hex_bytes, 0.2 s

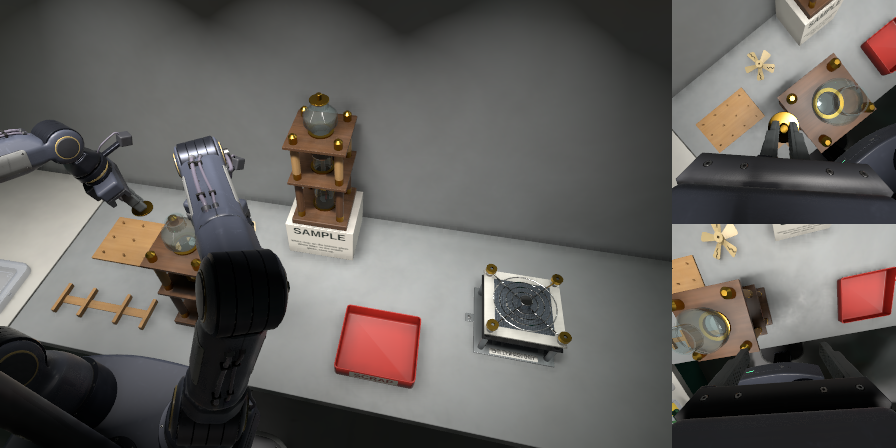R -239 704 551, -1 100 1, 95 1 -31, 100. L -464 714 671, 26 95 19, 56 1 -83, 13. Base. Camera 1887, -2 77 64, 100 2 0

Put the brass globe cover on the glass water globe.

7A69FE8FE7F880285E16B91C99470F85E8196D5FFF800800800
